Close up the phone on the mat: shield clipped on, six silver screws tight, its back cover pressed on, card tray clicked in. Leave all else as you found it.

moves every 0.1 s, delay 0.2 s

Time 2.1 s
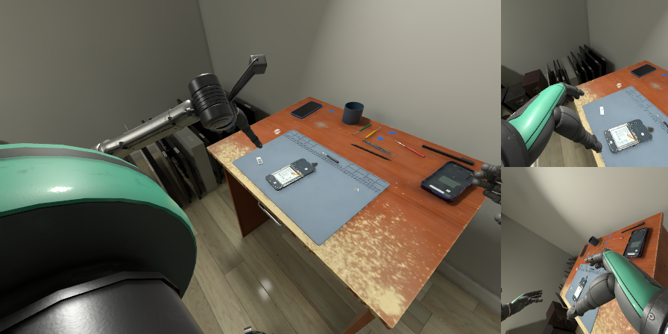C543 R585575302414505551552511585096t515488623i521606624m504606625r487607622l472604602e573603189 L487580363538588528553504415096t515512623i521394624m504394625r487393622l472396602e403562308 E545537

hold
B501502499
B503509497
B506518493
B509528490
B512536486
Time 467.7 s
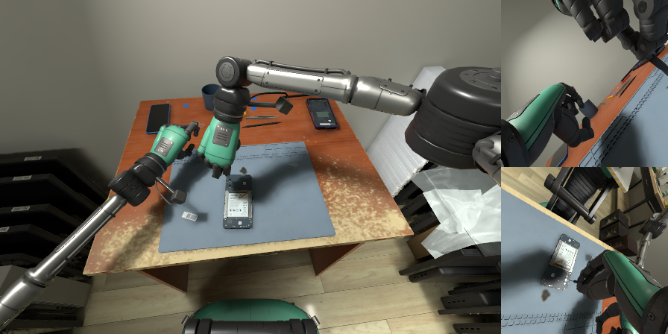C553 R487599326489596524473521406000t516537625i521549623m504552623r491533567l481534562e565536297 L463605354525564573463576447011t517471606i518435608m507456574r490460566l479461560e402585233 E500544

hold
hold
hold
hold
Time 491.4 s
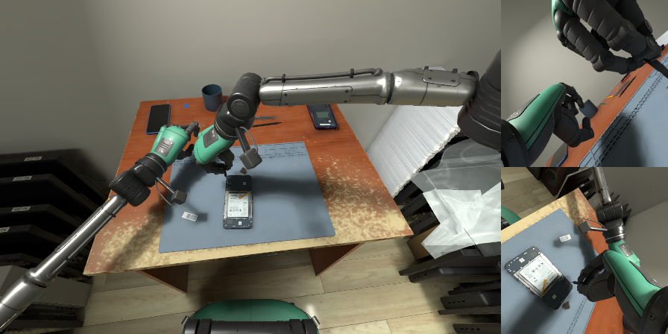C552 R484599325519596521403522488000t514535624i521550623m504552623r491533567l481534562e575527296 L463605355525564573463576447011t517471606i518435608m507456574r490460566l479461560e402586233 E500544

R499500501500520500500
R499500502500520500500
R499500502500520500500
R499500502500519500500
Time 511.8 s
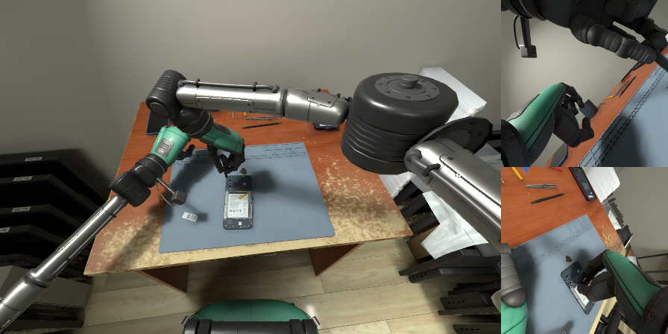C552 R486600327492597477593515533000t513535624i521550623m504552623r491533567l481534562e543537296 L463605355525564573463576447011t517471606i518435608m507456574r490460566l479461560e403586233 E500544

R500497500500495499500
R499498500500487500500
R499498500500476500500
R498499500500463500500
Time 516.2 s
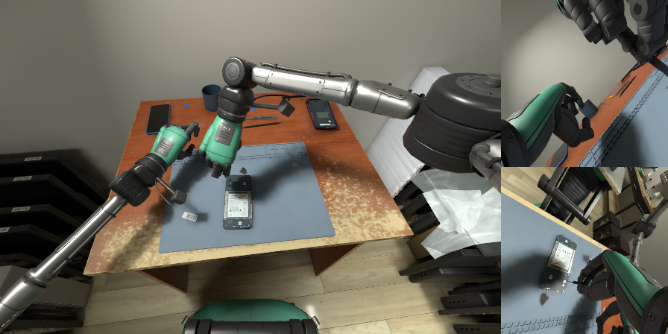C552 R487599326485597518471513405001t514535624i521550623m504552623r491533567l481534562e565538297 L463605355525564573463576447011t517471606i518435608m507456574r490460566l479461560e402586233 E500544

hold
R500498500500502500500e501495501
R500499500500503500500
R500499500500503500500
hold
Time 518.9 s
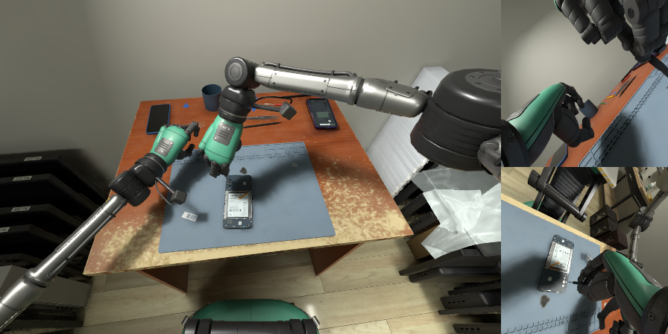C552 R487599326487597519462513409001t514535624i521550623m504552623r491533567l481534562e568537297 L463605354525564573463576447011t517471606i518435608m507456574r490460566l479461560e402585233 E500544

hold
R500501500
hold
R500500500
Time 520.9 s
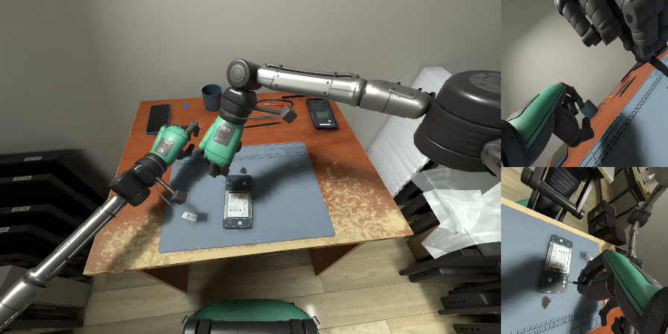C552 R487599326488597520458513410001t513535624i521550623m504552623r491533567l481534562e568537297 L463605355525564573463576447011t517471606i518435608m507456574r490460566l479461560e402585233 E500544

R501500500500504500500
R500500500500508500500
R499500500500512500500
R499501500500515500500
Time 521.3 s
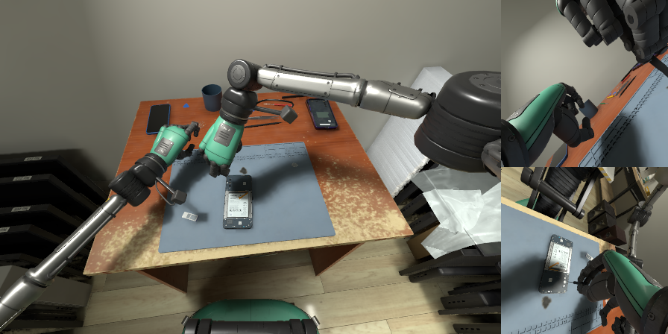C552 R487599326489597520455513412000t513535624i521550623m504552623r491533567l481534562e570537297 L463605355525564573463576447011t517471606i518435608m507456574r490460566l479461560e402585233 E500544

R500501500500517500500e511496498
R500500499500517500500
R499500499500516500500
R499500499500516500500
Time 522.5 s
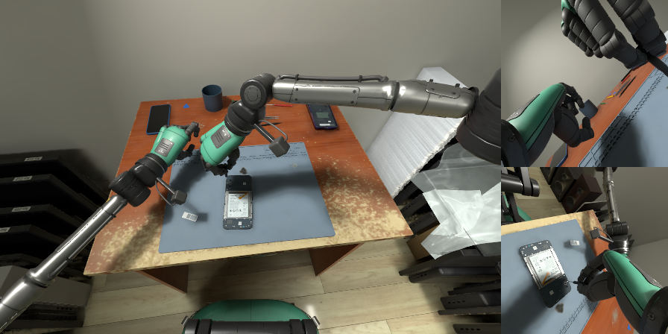C552 R486600326504597523410513459001t513535624i521550623m504552623r491533567l481534562e579532295 L463605355525564573463576447011t517471606i518435608m507456574r490460566l479461560e403586233 E500544

R500499500500514500500
R500500500500511500500
hold
R500500500500502500500
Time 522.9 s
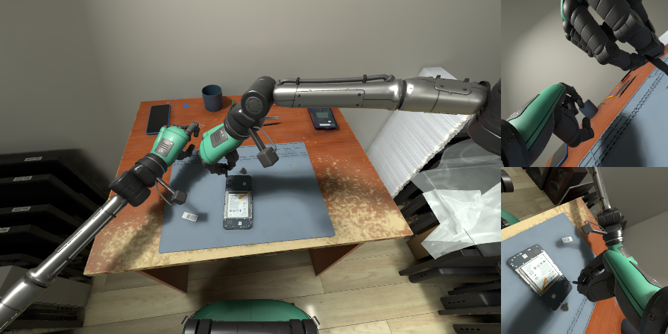C552 R486600325509597521403513480001t513535624i521550623m504552623r491533567l481534562e580529294 L463605355525564573463576447011t517471606i518435608m507456574r490460566l479461560e403586233 E500544

hold
hold
hold
hold
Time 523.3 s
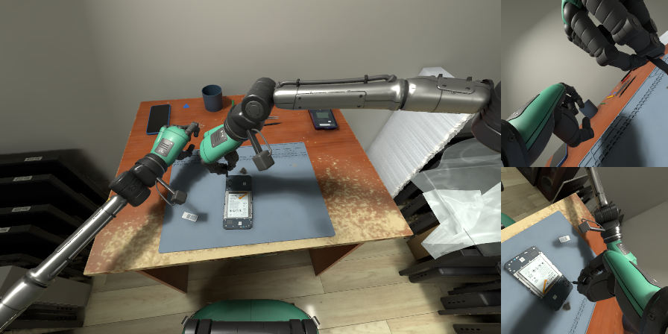C552 R486600325510597521402513483001t513535624i521550623m504552623r491533567l481534562e580529294 L463605355525564573463576447011t517471606i518435608m507456574r490460566l479461560e403586233 E500544

hold
hold
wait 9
R499498500500501500500
R499497500
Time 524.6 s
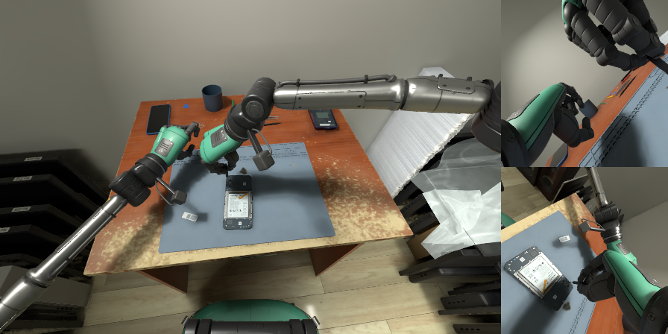C552 R486600326510597521402513483001t513535624i521550623m504552623r491533567l481534562e580529294 L463605355525564573463576447011t517471606i518435608m507456574r490460566l479461560e403586233 E500544

R499496500501498501500
R500497499501492501500
R501498499500482500500e498505501
R502499500500472500500
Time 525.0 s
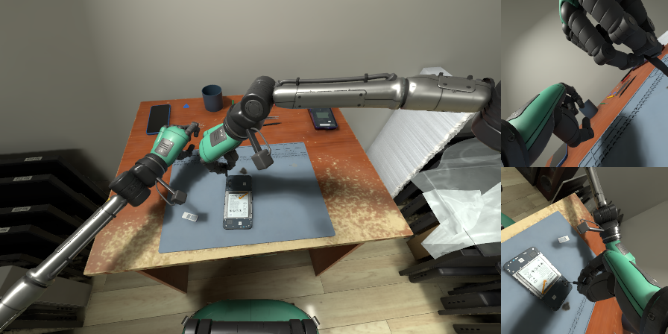C552 R486599326509597522403513482001t513535624i521550623m504552623r491533567l481534562e581530294 L463605355525564573463576447011t517471606i518435608m507456574r490460566l479461560e403586233 E500544

R503500500500460500500
R503500500500451500500e479515505
R503500500500445500500
R502500501500446500500
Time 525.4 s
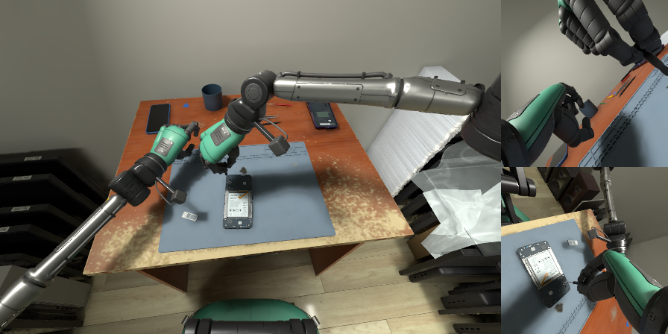C553 R486598325499597523419513442001t513535624i521550623m504552623r491533567l481534562e576534295 L463605355525564573463576447011t517471606i518435608m507456574r490460566l479461560e402585233 E500544

R501500501500453500500e465503505
R501500501500463500500
hold
R501501500500496499500
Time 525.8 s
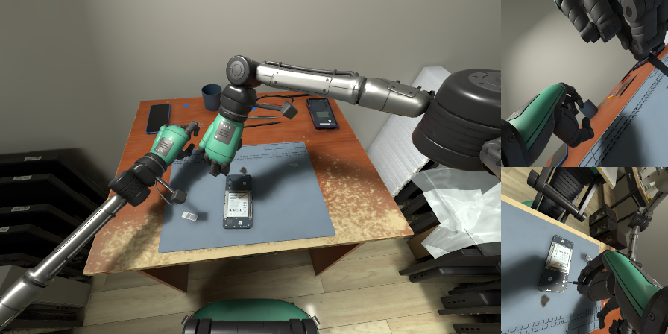C553 R487598326484597517475513404001t513535624i521550623m504552623r491533567l481534562e564536297 L463605355525564573463576447011t517471606i518435608m507456574r490460566l479461560e402585233 E500544

R500501500501505499500
R500501500501508500500
R500501500500508500500
R500501500500506500500
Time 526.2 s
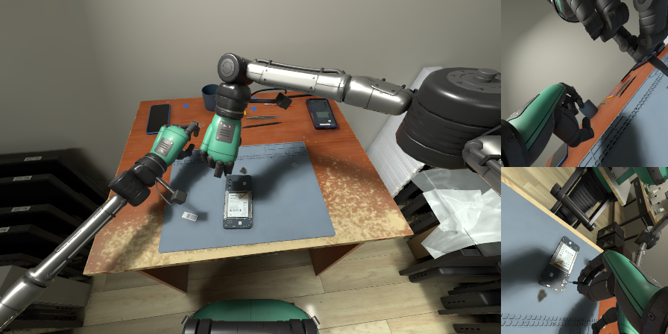C552 R487599326483597517480513403001t513535624i521550623m504552623r491533567l481534562e563537298 L463605355525564573463576447011t517471606i518435608m507456574r490460566l479461560e402585233 E500544

R500500500500504500500
hold
hold
hold
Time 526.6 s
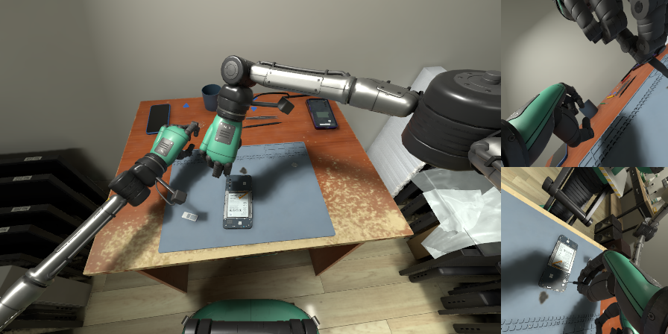C552 R487599326484597518474513404001t513535624i521550623m504552623r491533567l481534562e565537297 L463605355525564573463576447011t517471606i518435608m507456574r490460566l479461560e402585233 E500544

R500500500
R500501500
hold
hold
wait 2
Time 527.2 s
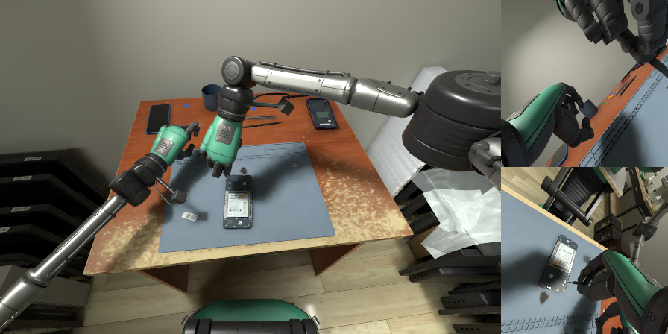C552 R487599326484597518474513404001t513535624i521550623m504552623r491533567l481534562e565537297 L463605354525564573463576447011t517471606i518435608m507456574r490460566l479461560e402585233 E500544

R500499499
R500498499500501500500
R500499500500503500500
hold
R500500500500502500500
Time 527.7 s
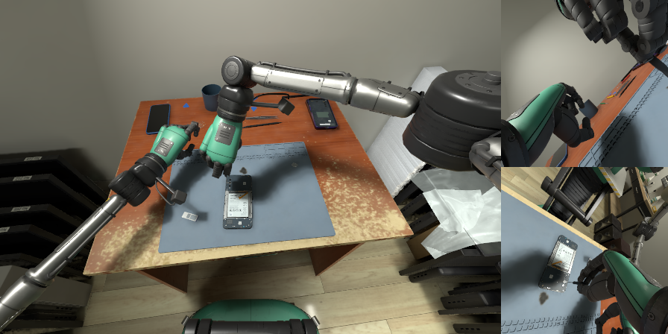C552 R487599326485597518473513405001t513535624i521550623m504552623r491533567l481534562e565537297 L463605355525564573463576447011t517471606i518435608m507456574r490460566l479461560e402585233 E500544

hold
R500501500
hold
hold
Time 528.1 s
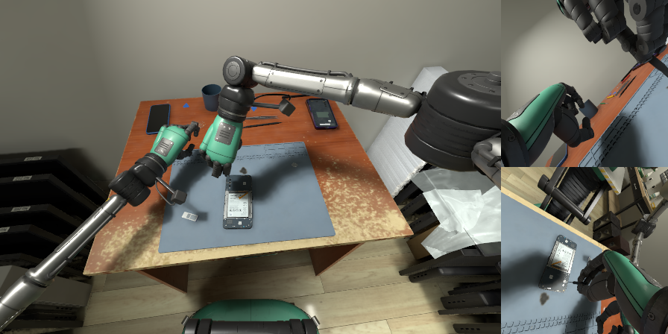C552 R487599326485597518471513405001t513535624i521550623m504552623r491533567l481534562e566537297 L463605355525564573463576447011t517471606i518435608m507456574r490460566l479461560e402585233 E500544

hold
hold
hold
hold
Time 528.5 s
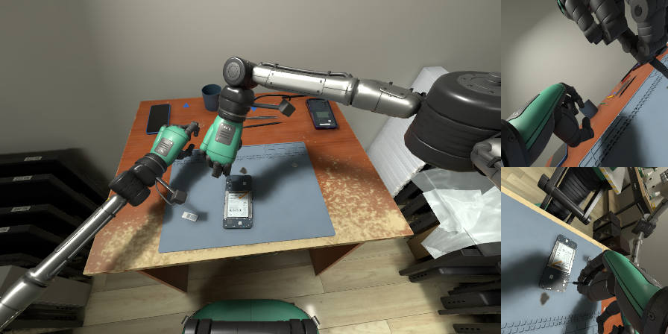C552 R487599326485597518471513405001t513535624i521550623m504552623r491533567l481534562e566537297 L463605355525564573463576447011t517471606i518435608m507456574r490460566l479461560e402585233 E500544

hold
hold
R500498499
hold
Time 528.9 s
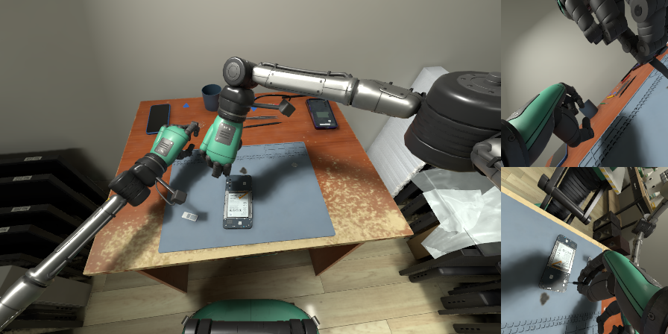C552 R487599326485597518471513405001t513535624i521550623m504552623r491533567l481534562e566537297 L463605355525564573463576447011t517471606i518435608m507456574r490460566l479461560e402585233 E500544

R500498500500501500500
R500499500500503500500
R500500500
R500501500500502500500
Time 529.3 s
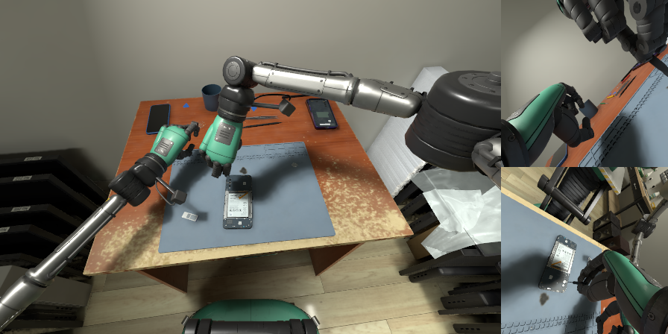C552 R487599326485597518470513406001t513535624i521550623m504552623r491533567l481534562e566537297 L463605355525564573463576447011t517471606i518435608m507456574r490460566l479461560e402585233 E500544

Re501497500
hold
hold
hold
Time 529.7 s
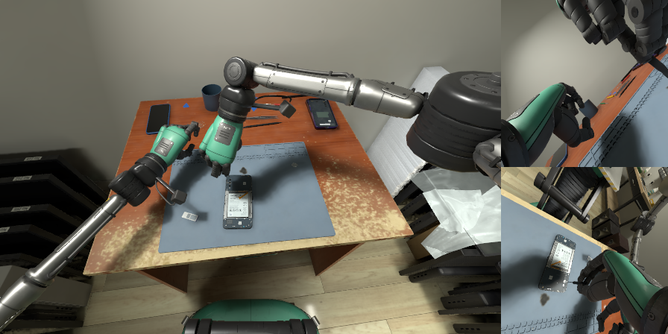C552 R487599326486597519467513406001t513535624i521550623m504552623r491533567l481534562e566536297 L463605355525564573463576447011t517471606i518435608m507456574r490460566l479461560e402585233 E500544

hold
hold
R500499499
R500499499500501500500
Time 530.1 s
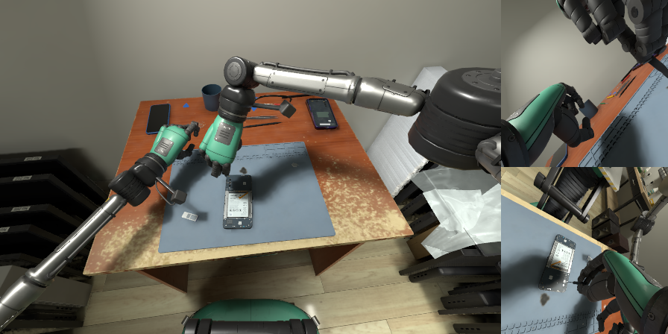C552 R487599326486597519467513406001t513535624i521550623m504552623r491533567l481534562e566536297 L463605354525564573463576447011t517471606i518435608m507456574r490460566l479461560e402585233 E500544

R500499499500503500500
hold
R500500500500502500500
hold
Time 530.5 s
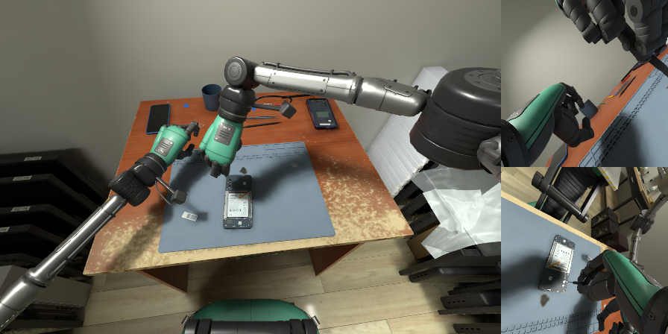C552 R487599326486597519465513407001t513535624i521550623m504552623r491533567l481534562e567536297 L463605354525564573463576447011t517471606i518435608m507456574r490460566l479461560e402585233 E500544

R500501500
hold
hold
hold
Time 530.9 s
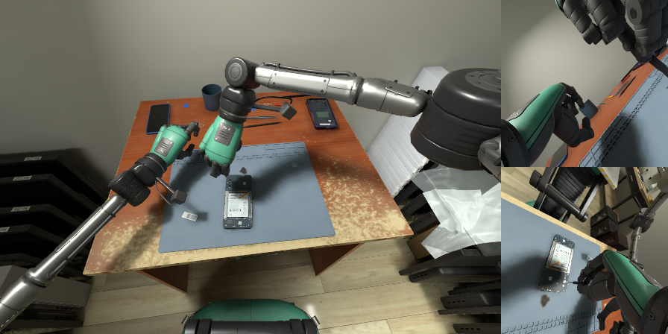C552 R487599326486597519464513408001t513535624i521550623m504552623r491533567l481534562e567537297 L463605354525564573463576447011t517471606i518435608m507456574r490460566l479461560e402585233 E500544

hold
R500501500
hold
hold
R500501500500504500500
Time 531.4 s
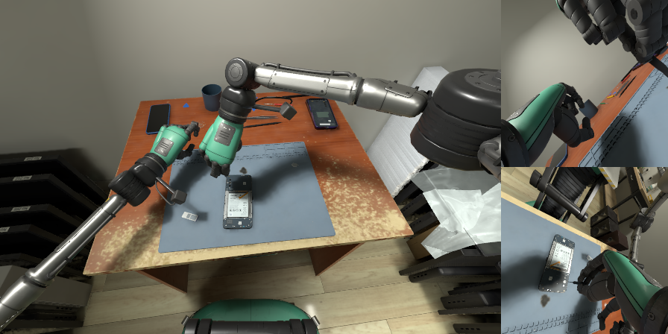C552 R487599326486597519464513408000t513535624i521550623m504552623r491533567l481534562e567537297 L463605354525564573463576447011t517471606i518435608m507456574r490460566l479461560e402585233 E500544

R500501500500508500500
R500500500500512500500
R500500499500515500500
R500500499500517500500
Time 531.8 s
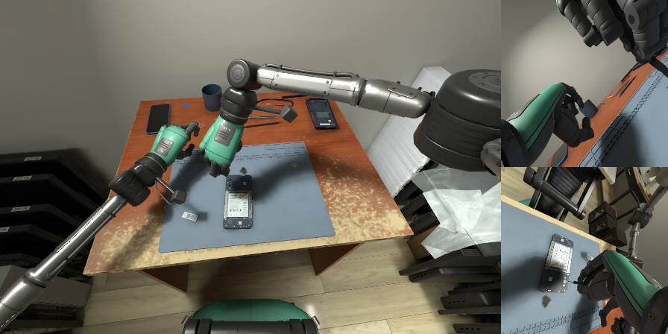C552 R487599326488597520456513411000t513535624i521550623m504552623r491533567l481534562e569537297 L463605355525564573463576447011t517471606i518435608m507456574r490460566l479461560e402585233 E500544

R499500499500517500500e511496498
R499500500500517500500
R499500499500516500500
R499500499500516500500
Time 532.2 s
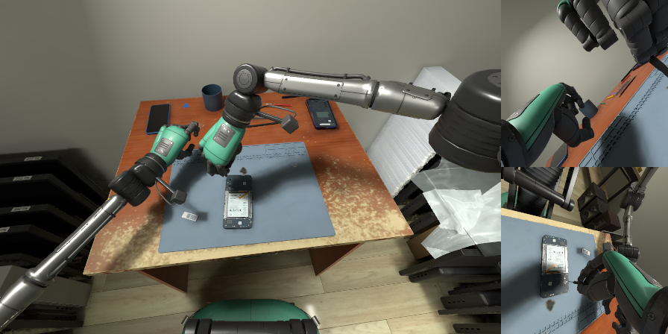C552 R487599326494597523436513424000t513535624i521550623m504552623r491533567l481534562e574536296 L463605355525564573463576447011t517471606i518435608m507456574r490460566l479461560e402585233 E500544

R499500500500517500500
R499500500500517500500e508494498
R499500500500517501500
R499500500500516501500
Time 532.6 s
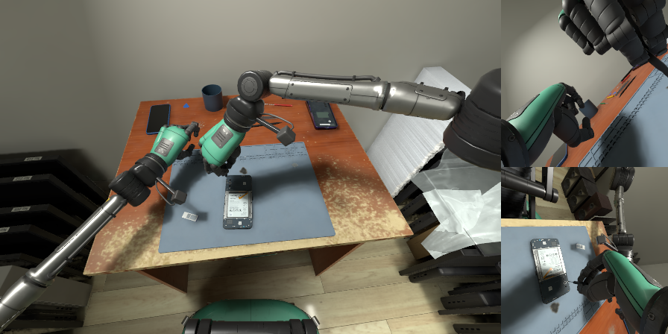C552 R486600326499597523420513441000t513535624i521550623m504552623r491533567l481534562e577534295 L463605355525564573463576447011t517471606i518435608m507456574r490460566l479461560e402585233 E500544

R499501500500516500500
R499499500500516500500
R499499500500516500500e503489500
R499499500500514500500
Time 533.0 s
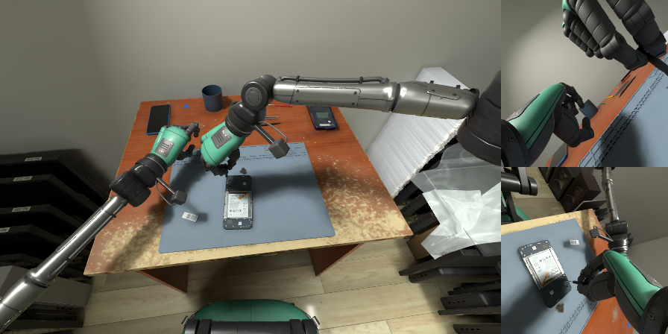C552 R486600326504597523409513461001t513535624i521550623m504552623r491533567l481534562e579532295 L463605355525564573463576447011t517471606i518435608m507456574r490460566l479461560e403586233 E500544

R499499500500511500500
R500500499500506500500
hold
hold
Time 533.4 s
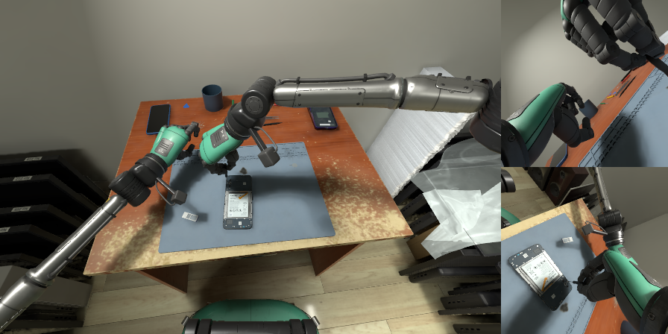C552 R486600325508597522404513476001t513535624i521550623m504552623r491533567l481534562e580529295 L463605355525564573463576447011t517471606i518435608m507456574r490460566l479461560e403586233 E500544

hold
R499498500500501500500
R499497500500502500500
R499496500500498500500
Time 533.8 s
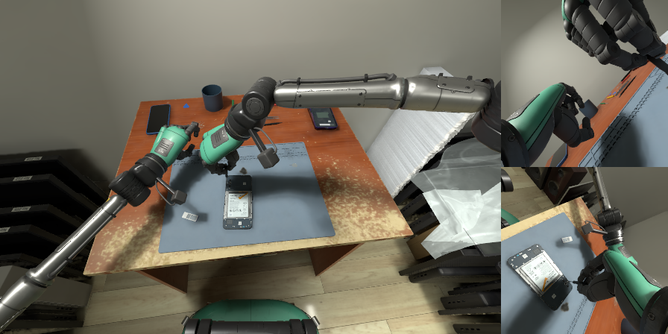C552 R486600325508597522404513476001t513535624i521550623m504552623r491533567l481534562e580529295 L463605355525564573463576447011t517471606i518435608m507456574r490460566l479461560e402586233 E500544

R500497500500492500500
R501498500500482500500
R502499500500473500500
R503500499500462500500
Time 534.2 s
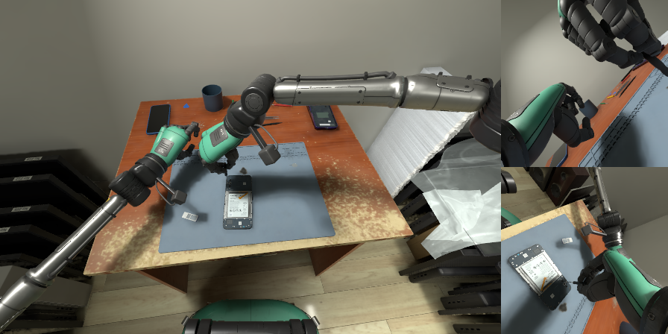C552 R486599326506597523407513466001t513535624i521550623m504552623r491533567l481534562e580530295 L463605355525564573463576447011t517471606i518435608m507456574r490460566l479461560e403586233 E500544

R503500500500454500500e478512505
R502500501500449500500
R502500501500449500500
R501500501500456500500e467502505
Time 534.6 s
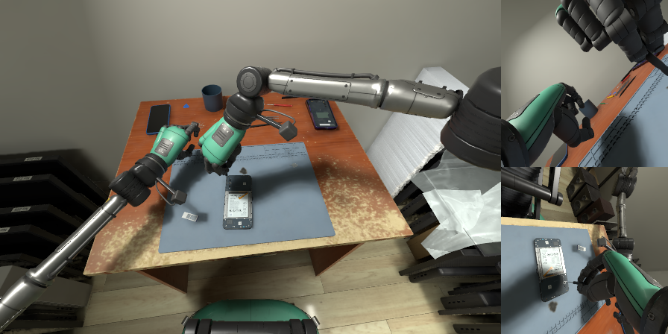C552 R487599326492597522442513420001t513535624i521550623m504552623r491533567l481534562e572536296 L463605355525564573463576447011t517471606i518435608m507456574r490460566l479461560e402586233 E500544

R501500501500466500500
R501500501501482500500
R501501500500496499500
R501501500500505499500
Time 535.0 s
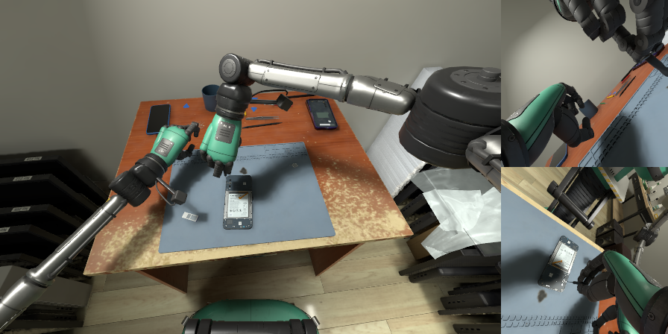C552 R487599326482597515485513402001t513535624i521550623m504552623r491533567l481534562e562536298 L463605355525564573463576447011t517471606i518435608m507456574r490460566l479461560e403586233 E500544

R500501500500508500500
R500501499500508500500
R500500499500507500500
hold
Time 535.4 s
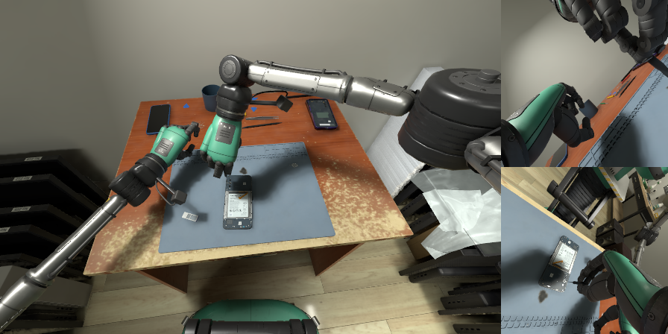C552 R487599326484597517477513403001t513535624i521550623m504552623r491533567l481534562e564537297 L463605355525564573463576447011t517471606i518435608m507456574r490460566l479461560e403586233 E500544

R500500500
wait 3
R500499500500501500500
R500499500500503500500
hold
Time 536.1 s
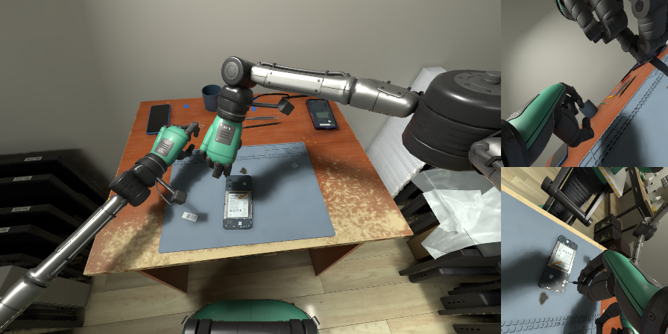C552 R487599326485597517474513404001t513535624i521550623m504552623r491533567l481534562e565537297 L463605355525564573463576447011t517471606i518435608m507456574r490460566l479461560e403586233 E500544

R500500500500502500500
R500501500
hold
hold
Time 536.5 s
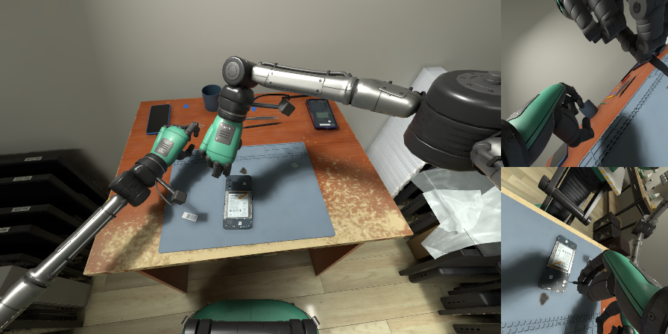C552 R487599326485597518471513405001t513535624i521550623m504552623r491533567l481534562e565537297 L463605355525564573463576447011t517471606i518435608m507456574r490460566l479461560e403586233 E500544

hold
hold
R500499500
R500499500501501500500
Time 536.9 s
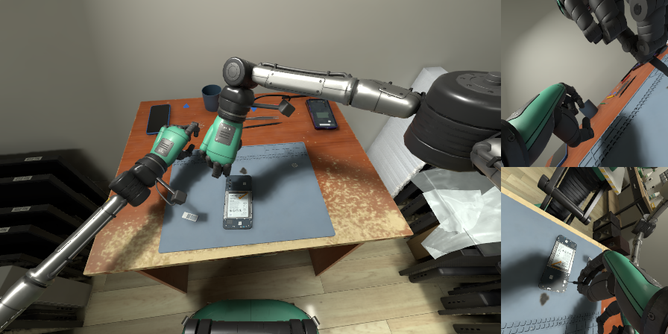C552 R487600326485597518471513405001t513535624i521550623m504552623r491533567l481534562e565537297 L463605355525564573463576447011t517471606i518435608m507456574r490460566l479461560e403586233 E500544

R500499500501503500500
R500499499500503500500
R500500499
hold
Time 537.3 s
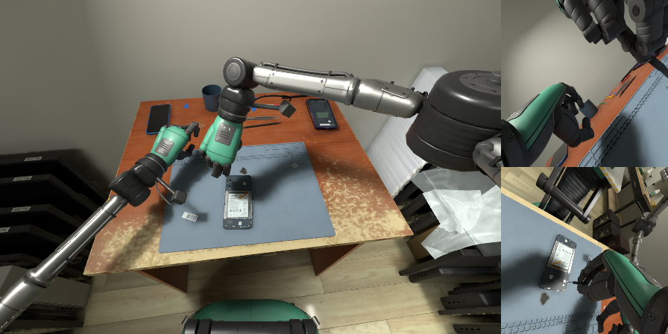C552 R487599326486597519468513406001t513535624i521550623m504552623r491533567l481534562e566537297 L463605355525564573463576447011t517471606i518435608m507456574r490460566l479461560e403586233 E500544

hold
hold
hold
R500499500500501500500
R499499500500502500500
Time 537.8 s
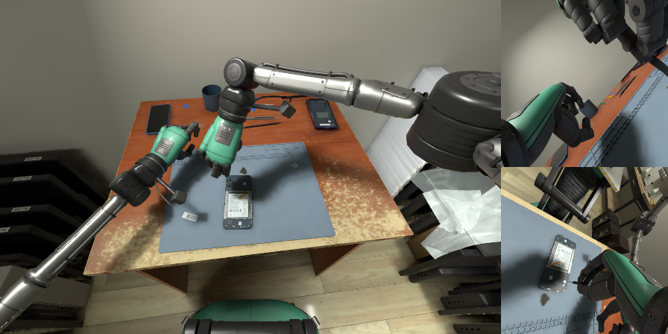C552 R487599326486597518468513406001t513535624i521550623m504552623r491533567l481534562e566537297 L463605355525564573463576447011t517471606i518435608m507456574r490460566l479461560e403586233 E500544

R499499500500503500500
hold
R501500500500502500500
hold
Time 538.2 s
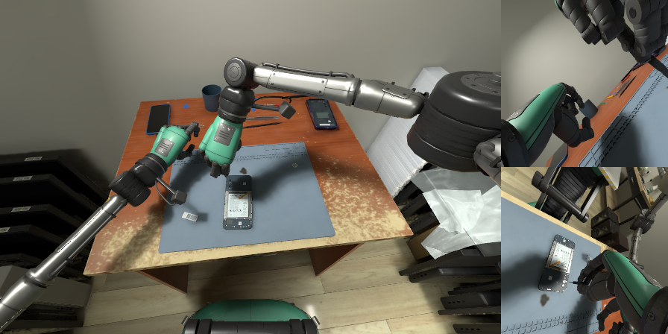C552 R486599326486597519465513407001t513535624i521550623m504552623r491533567l481534562e567537297 L463605355525564573463576447011t517471606i518435608m507456574r490460566l479461560e403586233 E500544

R500501500
Re499496501
hold
hold
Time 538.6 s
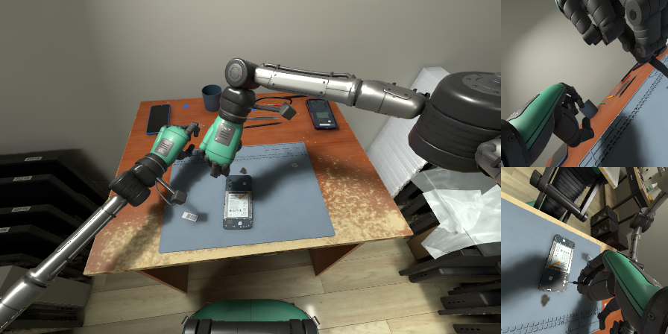C552 R486600326487597519464513408001t513535624i521550623m504552623r491533567l481534562e567537297 L463605355525564573463576447011t517471606i518435608m507456574r490460566l479461560e402586233 E500544

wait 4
R500501500
hold
R500501500500504500500
R500501499500508500500
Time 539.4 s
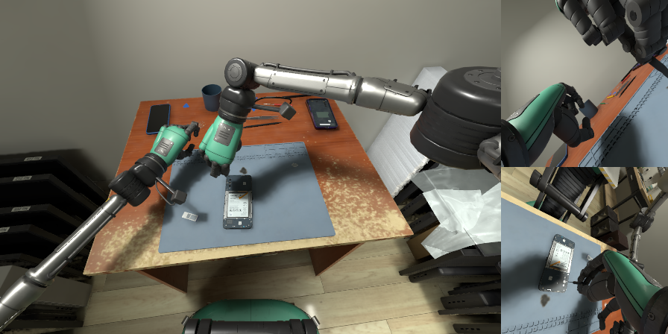C552 R487599326487597519464513408000t513535624i521550623m504552623r491533567l481534562e567536297 L463605355525564573463576447011t517471606i518435608m507456574r490460566l479461560e402585233 E500544

R500500499500512500500
R499500499500515500500
R499500499500517500500
R499501499500517500500
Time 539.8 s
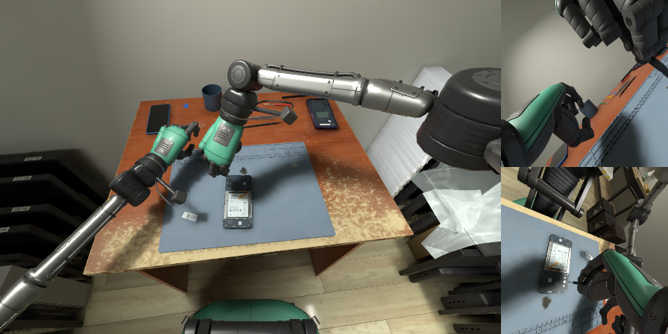C552 R486599326490597521450513414000t513535624i521550623m504552623r491533567l481534562e570536297 L463605355525564573463576447011t517471606i518435608m507456574r490460566l479461560e402585233 E500544

R499500499500516500500
R499500500500516500500e510495498
R499500500500517500500
R500500500500517500500
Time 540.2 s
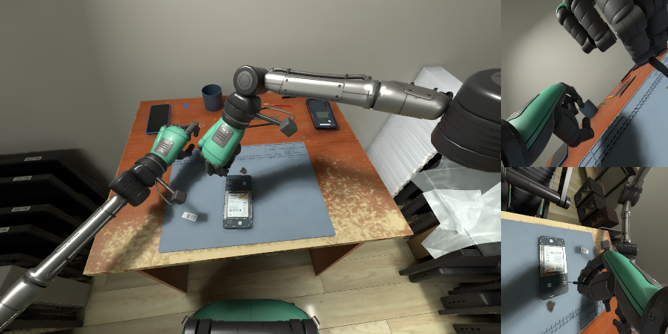C552 R486600326496597523430513430000t513535624i521550623m504552623r491533567l481534562e574535296 L463605355525564573463576447011t517471606i518435608m507456574r490460566l479461560e402585233 E500544

R499500499500517500500
R499500500500516500500
R499500500500516500500
R499500500500516500500e506491499
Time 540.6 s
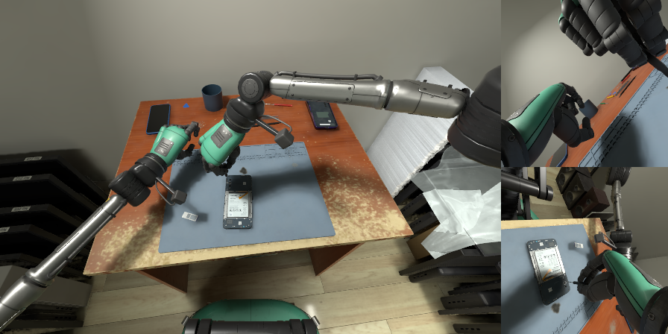C552 R486599325501597523417513446001t513535624i521550623m504552623r491533567l481534562e577533295 L463605355525564573463576447011t517471606i518435608m507456574r490460566l479461560e402585233 E500544

R499500500500517500500
R499500500500516500500
R500500500500514500500
R500501500500511500500
